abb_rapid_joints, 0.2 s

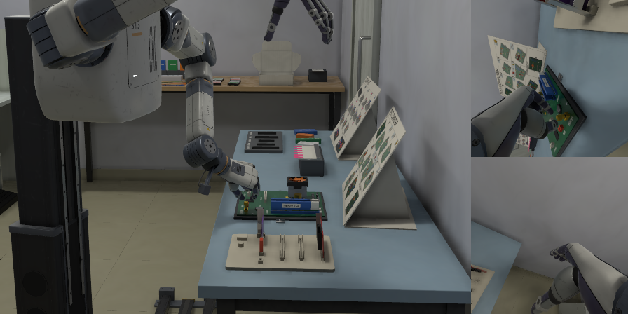R joints 112 18 -78 112 -101 102 -89, 451 17 1336, 0 0 -100, 100 0 0, 96, tips 15 -12 123, 21 106 124, 4 106 125, -13 107 122, -28 104 102. L joints -18 77 -59 121 -27 -83 86, 214 487 858, -9 66 -74, -99 -14 -1, 4, tips 15 -34 125, 16 -62 126, 6 -44 74, -10 -40 66, -21 -39 59. Torso joints 845. Base. Camera 749 -1410 1431, -28 93 -23, 96 29 0
T_ROB_R: MoveAbsJ [112.3,18.2,-78.1,111.9,-100.5,101.7,-88.8], vmax, fine, tool0;
T_ROB_R: g_MoveTo 96.0;
T_ROB_R: Set_thumb [14.9,-12.0,123.1];
T_ROB_R: Set_index [21.1,105.6,124.2];
T_ROB_R: Set_middle [3.9,106.3,125.3];
T_ROB_R: Set_ring [-12.6,106.7,121.6];
T_ROB_R: Set_little [-28.1,104.4,102.2];
T_ROB_L: MoveAbsJ [-18.1,76.8,-58.9,120.7,-27.3,-82.5,86.0], vmax, fine, tool0;
T_ROB_L: g_MoveTo 3.8;
T_ROB_L: Set_thumb [15.2,-34.2,124.8];
T_ROB_L: Set_index [15.7,-62.0,125.9];
T_ROB_L: Set_middle [6.5,-44.0,73.6];
T_ROB_L: Set_ring [-9.7,-40.1,66.1];
T_ROB_L: Set_little [-21.5,-38.9,59.4];
Set_torso [844.9];
Set_base [0.0,0.0,0.0];

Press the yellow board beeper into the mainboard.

T_ROB_L: MoveAbsJ [-20.3,83.3,-58.4,121.9,-26.5,-72.5,97.9], vmax, fine, tool0;
T_ROB_L: g_MoveTo 0.2;
T_ROB_L: Set_thumb [15.2,-40.2,124.8];
T_ROB_L: Set_index [16.7,-55.0,125.9];
T_ROB_L: Set_middle [6.4,-44.1,72.9];
T_ROB_L: Set_ring [-9.7,-40.1,66.2];
T_ROB_L: Set_little [-20.7,-38.5,58.7];
Set_base [0.0,0.2,0.0];
